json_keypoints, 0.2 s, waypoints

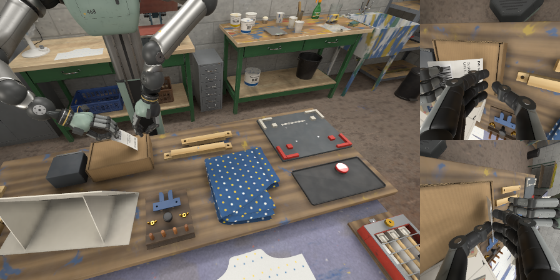R 575 -34 170, -2 73 -68, -2 68 73, 0, tips 0 -4 143, 23 13 147, 0 10 143, -23 13 147. L 569 85 160, 0 -34 -94, 0 94 -34, 6, tips 0 12 145, 23 -10 147, 0 -11 146, -23 -11 147. Base. Camera 1235 211 717, -69 15 -71, 23 97 -1
{"right": {"points": [578.0, -122.1, 251.5, 575.5, -40.7, 162.7, 575.1, -27.2, 177.4], "thumb": [0.0, -3.5, 143.0], "index": [23.0, 12.9, 146.8], "middle": [0.0, 10.0, 142.9], "ring": [-23.0, 13.1, 146.9]}, "left": {"points": [568.6, 126.4, 272.4, 569.0, 97.4, 155.2, 569.1, 73.4, 164.0], "thumb": [0.0, 12.4, 144.8], "index": [23.0, -10.5, 146.7], "middle": [0.0, -10.9, 146.3], "ring": [-23.0, -10.6, 146.5]}, "base": [0.0, 0.0, 0.000]}

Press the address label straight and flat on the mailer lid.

{"right": {"points": [583.0, -144.2, 221.1, 580.6, -62.6, 132.5, 580.3, -48.8, 147.6], "thumb": [0.0, 3.0, 140.1], "index": [23.0, 12.7, 146.8], "middle": [0.0, 2.2, 139.6], "ring": [-23.0, 13.0, 147.0]}, "left": {"points": [581.0, 93.0, 257.2, 581.6, 63.9, 140.1, 581.5, 39.3, 149.1], "thumb": [0.0, 12.8, 145.0], "index": [23.0, -11.1, 146.6], "middle": [0.0, -11.2, 146.4], "ring": [-23.0, -11.0, 146.5]}, "base": [0.2, -0.3, 0.000]}
